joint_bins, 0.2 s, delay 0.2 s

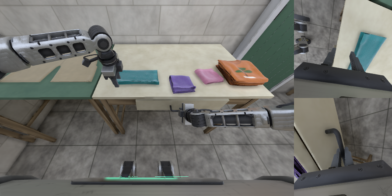R joints 61 50 -113 108 2 -54 12, 442 -221 690, 65 1 -76, -76 -1 -65, 12. L joints 88 38 -91 97 81 -83 -30, 491 151 898, 14 0 -99, 99 1 14, 44. Torso joints 372. Base. Head 0 52. Camera 116 0 1238, 62 0 -79, 0 -100 0

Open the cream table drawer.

126 130 128 131 125 126 129 1 128 128 128 128 128 128 128 103 128 128 128 128 128 128
